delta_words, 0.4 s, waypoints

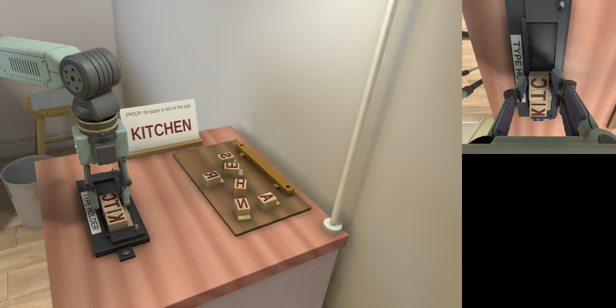R -210 449 559, 0 100 0, 89 0 47, 42. Base. Camera 495, 3 52 85, 100 -6 0

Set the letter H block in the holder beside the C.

R right 44 up 37 away 13 cw 12 B500500500
